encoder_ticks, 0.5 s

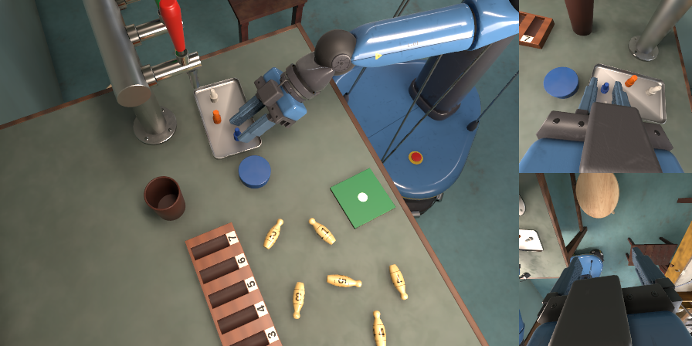R joints 20 49 65 0 -114 -20, 646 -422 1054, 0 0 -100, 0 -100 0, 94. L joints -25 14 68 -25 -32 31, 655 7 840, 80 -12 -59, -16 -99 -1, 30. Torso joints 728. Camera 832 348 1551, -20 -32 -93, -84 54 0
2276,2604,2792,2048,748,1820,94,1768,2212,2821,1762,1686,2397,30,728

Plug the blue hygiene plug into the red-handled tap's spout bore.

2276,2604,2791,2048,748,1820,94,1771,2238,2753,1737,1724,2428,30,728
